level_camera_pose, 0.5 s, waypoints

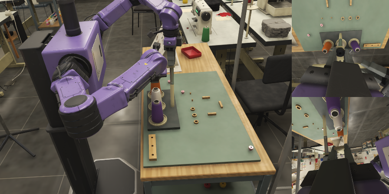R -4 522 907, 0 67 74, -100 1 -1, 26. L 76 505 1000, 0 100 0, -23 0 -97, 27. Base. Camera 1589, -4 57 82, 100 8 0
R499631477500567574400501499026 L519626500500600500477500403027 B500500500

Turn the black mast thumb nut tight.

R499631477501567574400501500041 L519626500500600500475500403038
